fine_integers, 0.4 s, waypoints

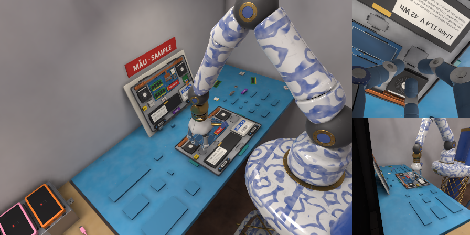R 442 44 52, 0 0 -100, 1 100 0, 20, tips 0 -18 147, 16 9 147, -16 9 147. Base. Camera 34 523 775, 56 -49 -67, -73 -67 -12
44221,4414,5246,139,31410,-19,2047,0,-1836,14678,1571,932,14668,-1558,917,14664,0,0,0

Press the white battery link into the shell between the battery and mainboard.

44222,4359,5235,138,31411,8,2047,0,-1847,14678,1577,947,14664,-1575,914,14661,1032,-9650,0
